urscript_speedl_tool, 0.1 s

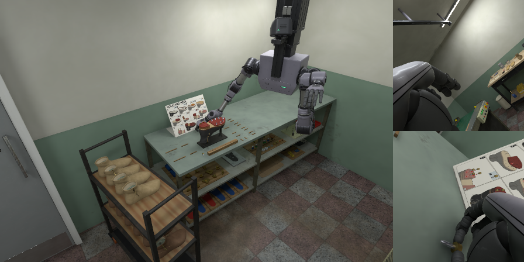R -13 1231 1925, -16 98 11, -99 -15 -7, 2, tips 15 32 108, 22 55 109, 5 44 64, -12 42 58, -28 39 52. L 536 559 1061, -23 75 -62, 47 64 61, 96, tips 15 12 123, 26 -105 124, 5 -106 125, -16 -106 122, -40 -102 103. Base. Camera 1232, -2 54 84, 100 3 0

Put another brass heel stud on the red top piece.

speedl(in_tool([-0.002, 0.006, -0.070, 0.00, 0.00, 0.00]), a=5) # right
rq_move(254) # right
set_thumb([0.000, 0.000, 0.000]) # right
set_index([0.000, 0.000, 0.000]) # right
set_middle([0.000, 0.000, 0.000]) # right
set_ring([0.000, 0.000, 0.000]) # right
set_little([0.000, 0.000, 0.000]) # right
speedl(in_tool([0.000, 0.000, 0.000, 0.00, 0.00, 0.00]), a=5) # left
rq_move(0) # left
set_thumb([0.000, 0.000, 0.000]) # left
set_index([0.000, 0.000, 0.000]) # left
set_middle([0.000, 0.000, 0.000]) # left
set_ring([0.000, 0.000, 0.000]) # left
set_little([0.000, 0.000, 0.000]) # left
set_base([0.000, 0.000, 0.00])
